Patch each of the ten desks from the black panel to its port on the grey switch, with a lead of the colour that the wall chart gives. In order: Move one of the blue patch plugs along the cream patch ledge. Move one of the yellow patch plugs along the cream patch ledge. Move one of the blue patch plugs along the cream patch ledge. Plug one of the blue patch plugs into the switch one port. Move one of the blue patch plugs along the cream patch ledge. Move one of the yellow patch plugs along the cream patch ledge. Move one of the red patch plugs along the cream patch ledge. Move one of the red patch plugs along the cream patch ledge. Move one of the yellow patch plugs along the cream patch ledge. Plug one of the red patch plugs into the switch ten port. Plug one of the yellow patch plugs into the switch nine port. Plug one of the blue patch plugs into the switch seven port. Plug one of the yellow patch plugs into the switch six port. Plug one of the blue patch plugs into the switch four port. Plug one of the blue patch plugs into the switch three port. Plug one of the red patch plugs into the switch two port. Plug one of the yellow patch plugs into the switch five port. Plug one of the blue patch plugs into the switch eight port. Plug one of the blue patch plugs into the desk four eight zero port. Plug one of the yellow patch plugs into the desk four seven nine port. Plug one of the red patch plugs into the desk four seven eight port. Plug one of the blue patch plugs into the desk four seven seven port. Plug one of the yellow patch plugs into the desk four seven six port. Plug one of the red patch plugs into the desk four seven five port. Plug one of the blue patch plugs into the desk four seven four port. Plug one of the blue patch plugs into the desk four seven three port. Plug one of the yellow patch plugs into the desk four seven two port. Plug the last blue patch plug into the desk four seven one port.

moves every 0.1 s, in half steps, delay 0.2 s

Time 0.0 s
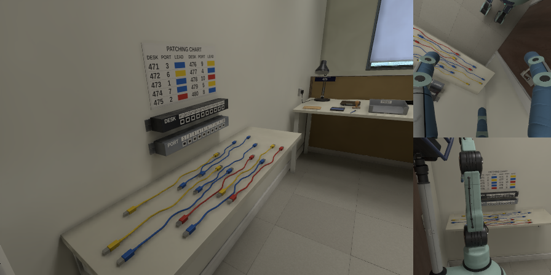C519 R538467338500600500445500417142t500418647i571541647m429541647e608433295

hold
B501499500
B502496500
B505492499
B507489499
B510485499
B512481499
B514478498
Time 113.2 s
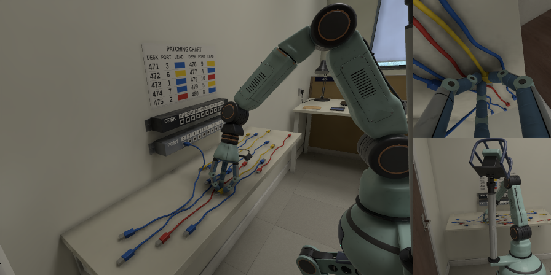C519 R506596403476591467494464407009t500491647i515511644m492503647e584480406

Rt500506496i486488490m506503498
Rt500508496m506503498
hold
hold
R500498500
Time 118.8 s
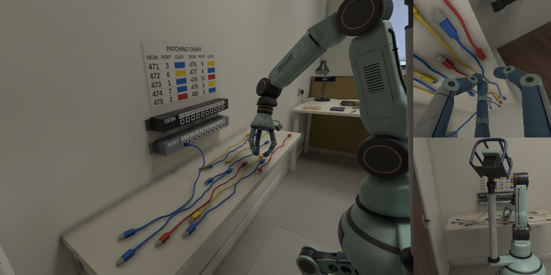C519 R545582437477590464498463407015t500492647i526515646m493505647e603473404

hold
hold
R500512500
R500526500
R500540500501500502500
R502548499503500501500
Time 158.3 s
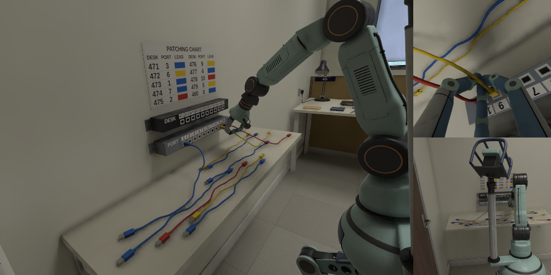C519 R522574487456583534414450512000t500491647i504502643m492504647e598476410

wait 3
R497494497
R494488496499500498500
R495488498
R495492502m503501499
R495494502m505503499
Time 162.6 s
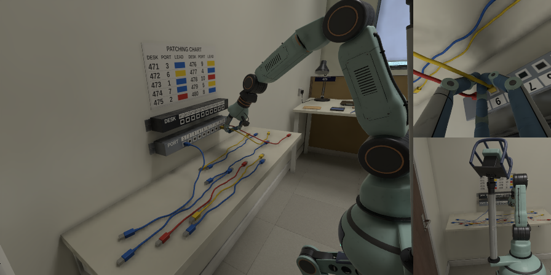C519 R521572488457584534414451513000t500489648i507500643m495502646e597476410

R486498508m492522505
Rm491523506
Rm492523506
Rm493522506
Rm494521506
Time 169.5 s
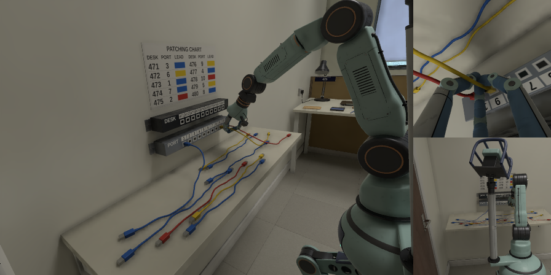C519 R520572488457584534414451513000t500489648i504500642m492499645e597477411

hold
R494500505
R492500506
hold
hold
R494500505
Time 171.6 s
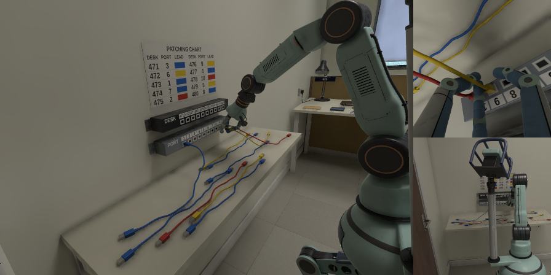C519 R519572489457584534414451513017t500489648i526514647m490498645e596477411

Rm496516506
Rm497516505
Rm497517505
hold
Rm496518505
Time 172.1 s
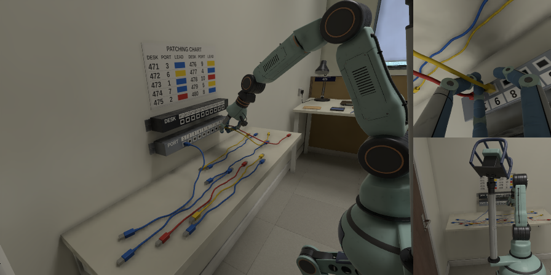C519 R519572489457584534414451513017t500489648i526515647m491498646e596477411

R495500502
R502500499
R512498497500500500500m495518505
R519480498m495515504
R519462498m496508503
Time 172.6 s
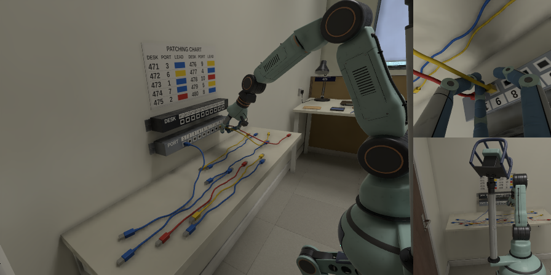C519 R520572488457584534414451514016t500491647i526515647m491502648e597477411

R513456490499494498500m498496499
R503458483499486498500m503488496
R491474475501476497500m505491496
R482492466500468496500m505497498
R479504463498466496500m504501499
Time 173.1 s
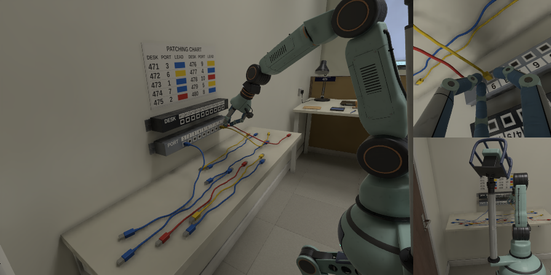C519 R523563486456584531413451507018t500492647i526515647m488504648e601474406

R477504464498466496500
R477502464501464497500
R477502464501464497500
R478504466500466496500
R477504464500464496500
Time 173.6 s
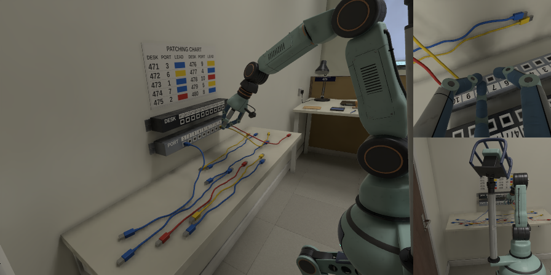C519 R517563475451586516414455478015t500492647i526515647m492504647e601474406

R478502462501464497500
R478502462501466497500
R477502464501466497500
R476504462501464497500
R476504462501466497500
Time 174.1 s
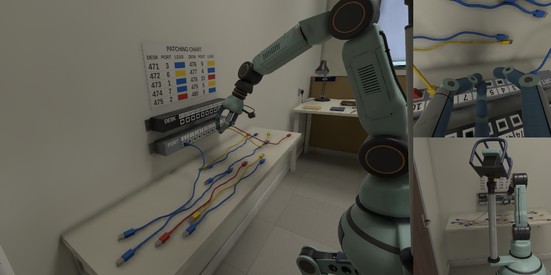C519 R510564463452588499426459447015t500492647i526515647m492504647e598475408

R476502462501466497500
R476504462501464497500
R477506464502464499500
R479510468504466498500
R484516474504466498500
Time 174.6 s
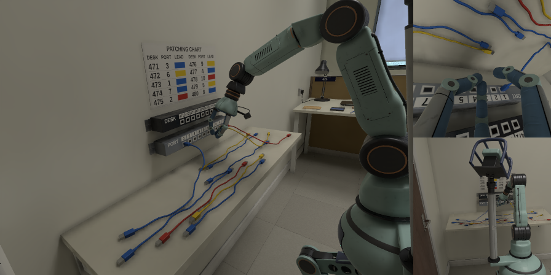C519 R504565453456589486446462425015t500492647i526515647m492504647e594477410

R487524482502464499500
R491532489502464499500
R493540494502466499500
R493542499504468498500
R489546505504474498500
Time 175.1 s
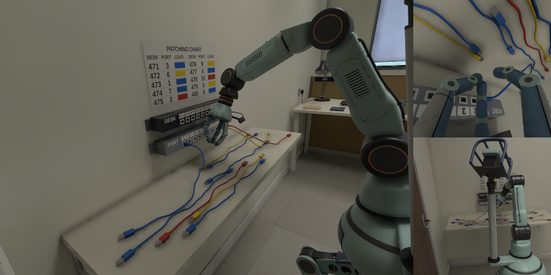C519 R501572448464590475474465410015t500492647i526515647m492504647e587482414

R484548509502482499500
R485540511500492500500
R487526510
R492514506
hold
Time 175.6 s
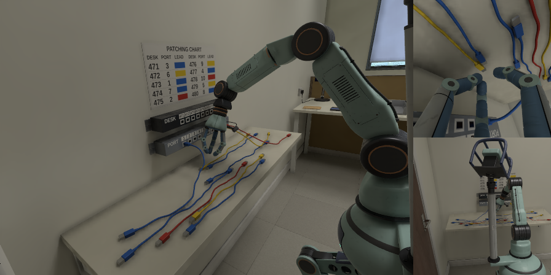C519 R498583449469591471487466407015t500492647i526515647m492504647e580487420

hold
hold
R500510500
R500520500
R500534500502498499500
R500544500
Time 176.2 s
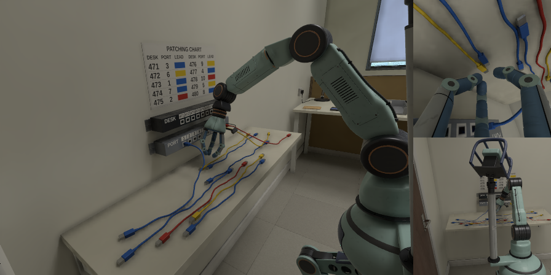C519 R497585450469591472486466407015t500492647i526515647m492504647e579488421

R500540500
R500530500
R505520496499500498500
R509514491498500496500
R509508491496500495500
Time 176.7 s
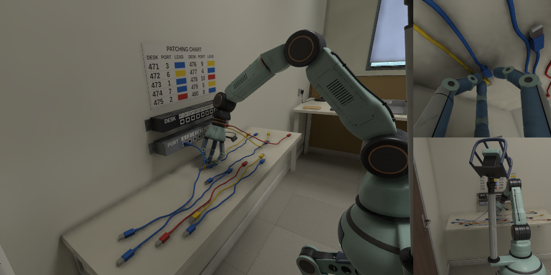C519 R497594450469591472487467407015t500492647i526515647m492504647e576491423

R508504494496500495500
R505500498
R504500498499500498500
hold
hold
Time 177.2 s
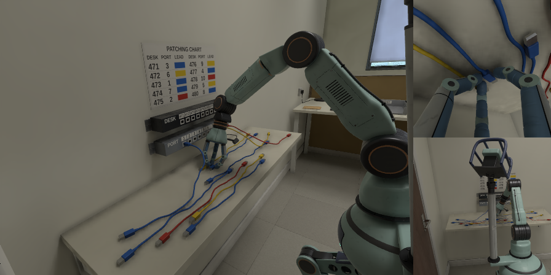C519 R499596448472591470486465407015t500492647i526515647m492504647e575492423

Ri491495500
Ri488493498
Ri483491493
Ri483490491
Ri484489491
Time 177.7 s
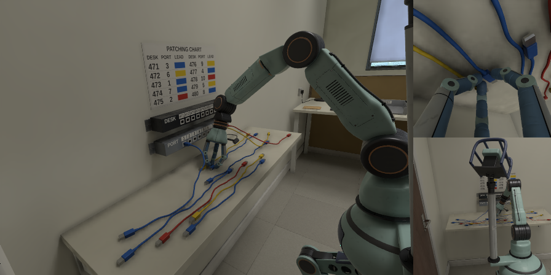C519 R500596448473591469486465408011t500492647i520512647m492504647e575492423

Rt500502499i485488490m504501499
Rt500504498i486486490m506503498
Rt500506498i487486490m507504498
Rt500508497m509505497
hold
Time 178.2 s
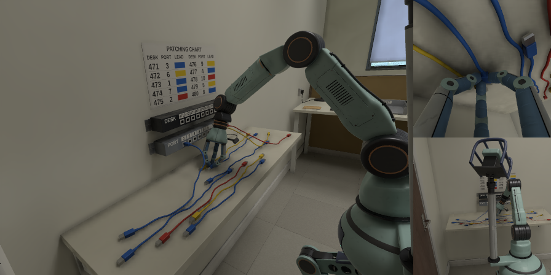C519 R500596448473591469486465408009t500490647i515511644m491503647e575492423

hold
hold
R500496500
R500490500
R500480500
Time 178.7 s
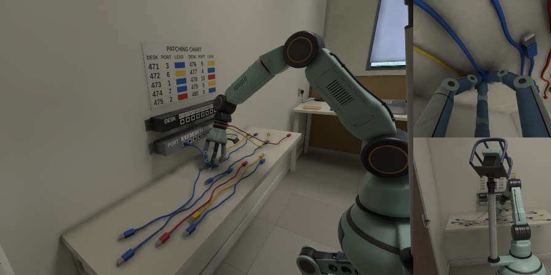C519 R500596448473591470486465407008t500491647i516510645m493505647e575492423

R503470501
R504464505501506502500
R507462510502514504500
R511466519502524504500
R514474526502532504500
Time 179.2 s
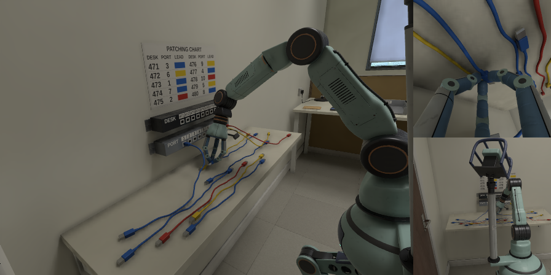C519 R500590449472591470484465408009t500490648i517509644m493505647e578489421

R517478527502536504500
R517478527503536503500
R516476526504536505500
R516478526504536505500
R516480526506536504500
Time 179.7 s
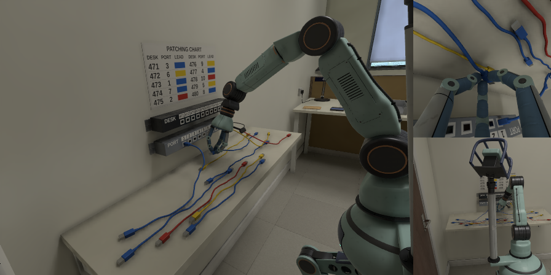C519 R503582455461590482460466415009t500490648i517509644m493505647e585483417

R515480524505536502500
R515478524505536502500
R513480525506534504500
R513482523506534504500
R512482521507536501500
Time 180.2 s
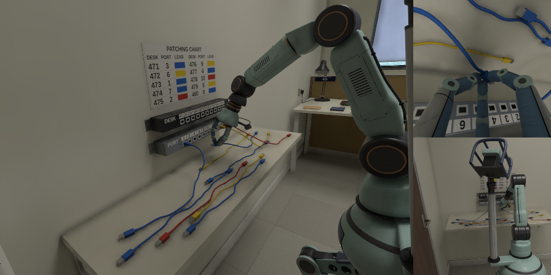C519 R508577463455589500434467432009t500490648i517509644m493505646e592478412

R511482519507536501500
R512482521507536501500
R512484521506536499500
R508484518506536499500
R505486515506536499500
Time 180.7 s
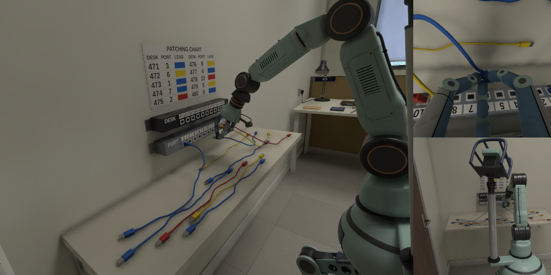C519 R511572470456588521416469456009t500490648i517509644m493505646e597476407

R504490514506536499500
R503494512506536499500
R500496509505536498500
R499496507505530498500
R498496505504520498500
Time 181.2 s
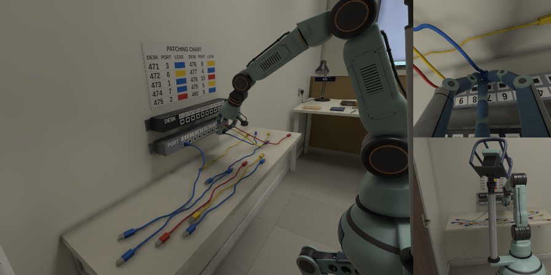C519 R513568474467586539406471484009t500490648i517509644m494505646e597475405

R499498503502512499500
hold
R500500500
hold
hold
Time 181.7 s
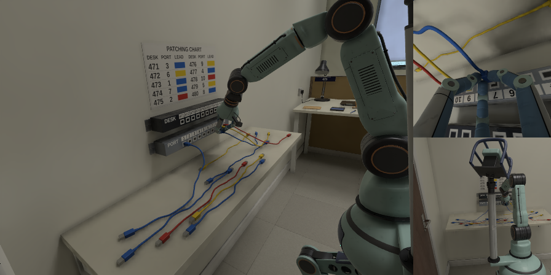C519 R513568476475585546404472499009t500490648i517509644m494505646e595476406

R496500502499504498500
R491500504499508494500
R490500507500510491500
R492500506499510494500
R495500502
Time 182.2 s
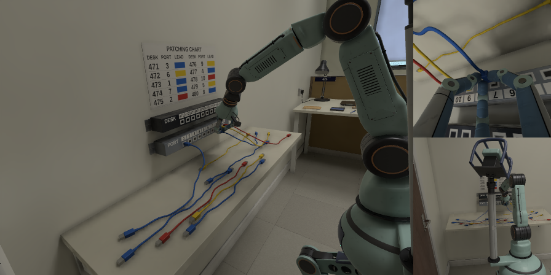C519 R512568476478586546403474502009t500490648i517509644m494505646e593477407

hold
hold
hold
hold
hold
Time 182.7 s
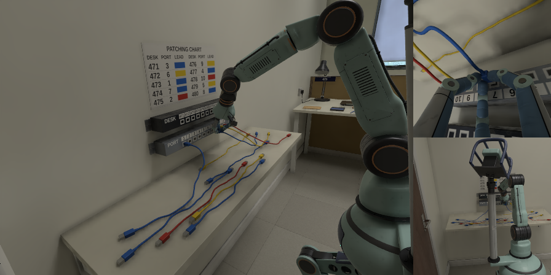C519 R511568477483587547403477506009t500490648i517509644m494505646e591478408

R496500502501500497500
R493500503
R492502506
R494502505
R495500504
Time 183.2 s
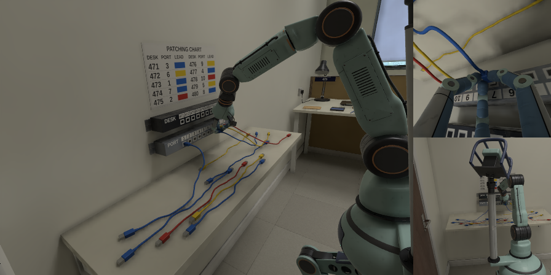C519 R510567477484587547403478506009t500490648i517509644m494505646e590478408

R494500505
R491500504
R491500504
R491500504
R489500505t500505497m499500501
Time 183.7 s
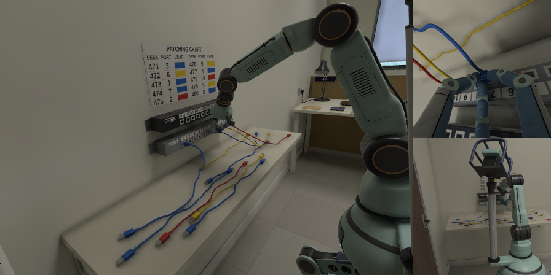C519 R509568478484587547403478506008t500489648i517507644m494504646e588479409

R491502504t500507496m498501502
Rt500511493m497502502
R500502500t500515491m498504502
R504502498t500519490
Rt500521489m499505501
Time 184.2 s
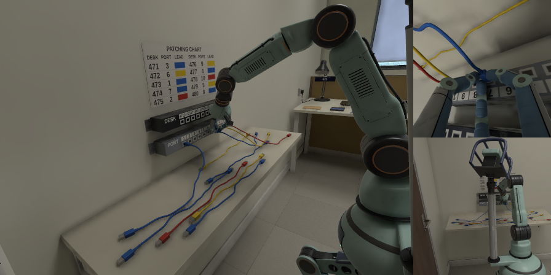C519 R507568479484587547403479506009t500488648i517505644m493503647e587480410

hold
hold
hold
hold
hold
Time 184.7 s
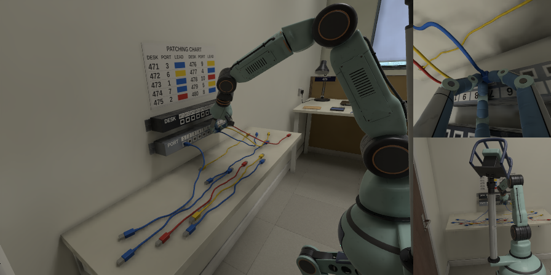C519 R508568478484587547403478506009t500493646i517510644m492506647e588479409

hold
R498500501
Rt500499501i498497498m502497499
Ri506503500m503495498
Rt500499501i509505499m505493497
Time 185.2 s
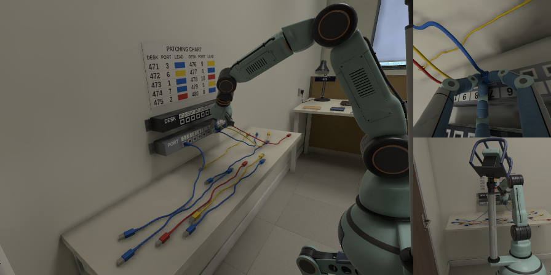C519 R508568478484587547403478506009t500493646i517510644m491507647e588479409

Rt500501499i508506499m505494497
Rt500503498i502502500m503497498
Rt500502499i497498502m500501500
Ri495497502m500502500
Ri496497502m500502500
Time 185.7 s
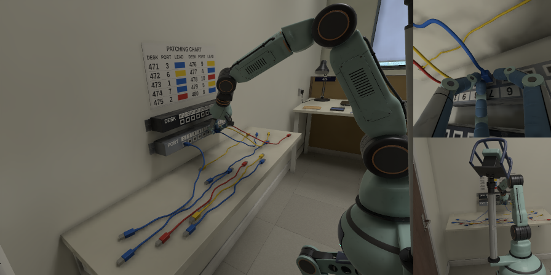C519 R508568479484587547403478506014t500490647i525515643m494502646e588479409

Rm500501500
Ri498499501
Rt500503499
Rt500504498
Rt500505497
R500500500i498499500
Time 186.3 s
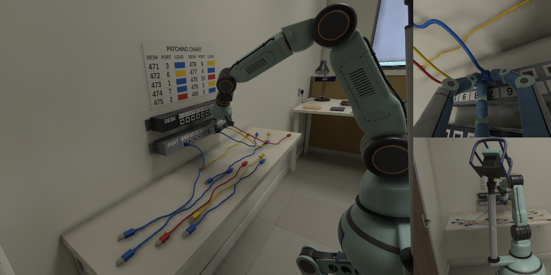C519 R508568478484587547403478506011t500491647i520512646m493504646e588479409

R505498498499500503500t500505497
R514498492496500506500i498498500
R520502486491500513500i497497499
R525506487486500522500t500502499i497495498m500499500
R523510492483498525500t500499501
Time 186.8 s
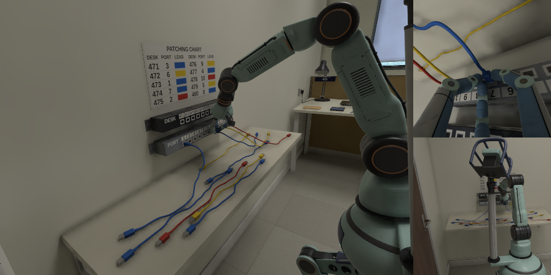C519 R509567478482587546403476506010t500493646i520513647m493505646e590478409

R517514494478496525500i500499499
R508514499477494521500t500499501i501502501
R503514503480492520500i502503501
R498516501489498518500
R495516494497506512500
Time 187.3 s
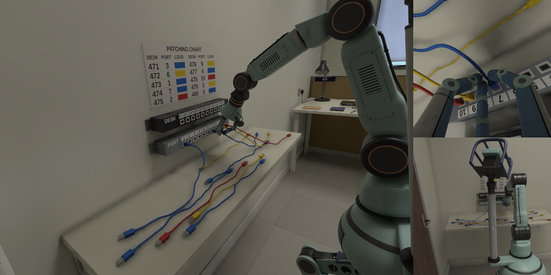C519 R514570475462588530410458510009t500492647i518509646m493505647e597476407

R494512492501508508500
R497508493504506505500
R498504495
hold
hold
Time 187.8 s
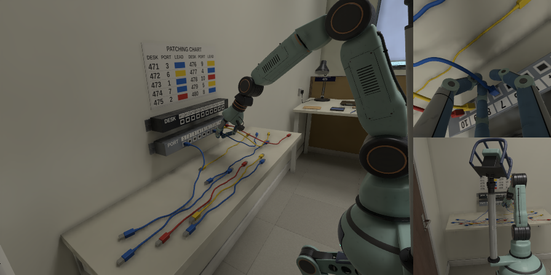C519 R513574474454584529415449514010t500492647i520511646m493504647e597476407

hold
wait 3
Ri492495501
Ri487492496
Ri486492494
Ri485491492
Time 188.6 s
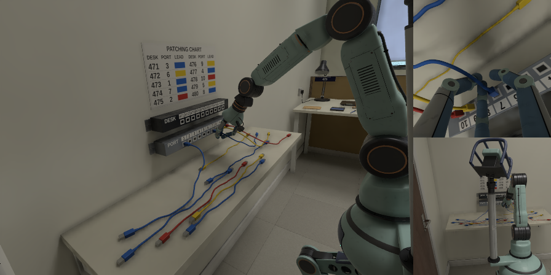C519 R512574474454584529415449514009t500492647i518510647m493504647e597475407

hold
hold
hold
hold
Ri494497496
hold
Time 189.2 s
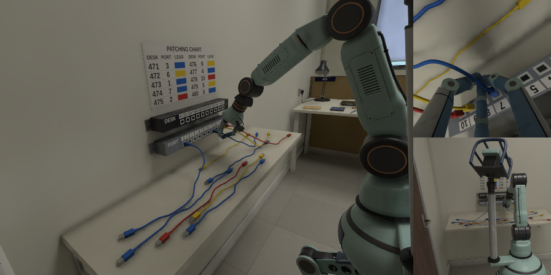C519 R512574474454584529415449514000t500491647i504502642m492504647e597475407

hold
R497494499499500503500
R493490499500502504500
R493490499
R496492500
R498494501m503503499
R498496501m505505499
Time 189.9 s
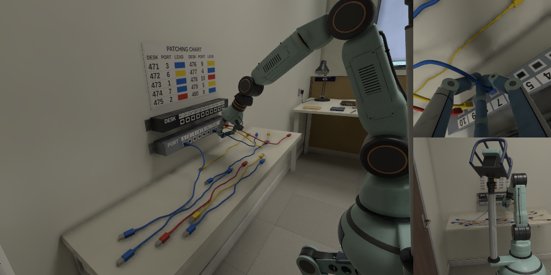C519 R511572473453583530416447515000t500490648i504501642m492502647e598475407

Rm506506499
Rm507507500
Rm507509500
Rm507510499
R496500502m506510499
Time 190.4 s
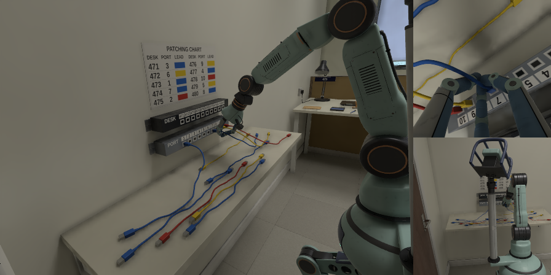C519 R512572474453583530417447515000t500490648i505501642m493503647e598475406

Rm505510499
Rm504510499
Rm502511499
Rm502511500
R496500502m501511501
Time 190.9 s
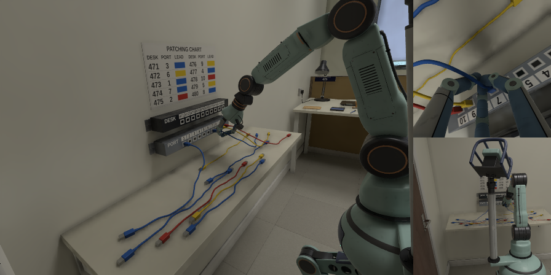C519 R512572474453583530417447515000t500490648i505502642m494504646e598475406

R494500505m500511502
R492500506m500510503
R490500507m500509503
R490500507
Rm499511504
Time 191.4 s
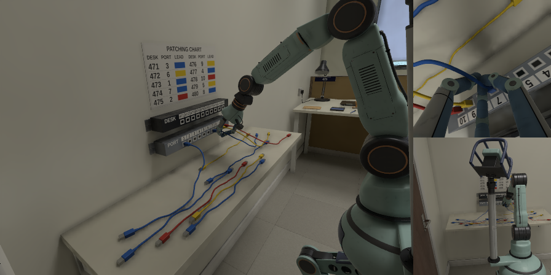C519 R512572474453583529417447515000t500490648i505501642m495503646e598475407

R493502508m497512505
Rm495514505
R493502508m493516504
R491502509m492517503
R487500510m494516502
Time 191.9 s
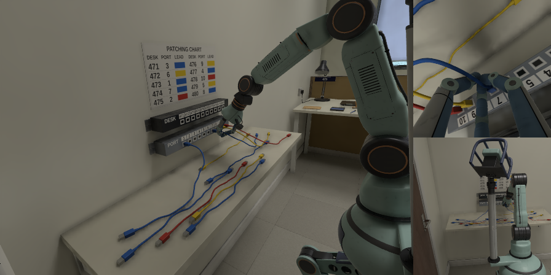C519 R511572474453583529416447515000t500489648i505500642m495502647e597475407

R485500511m494517502
Rm493519504
Rm493520506
R489500505m496519505
Rm498519505
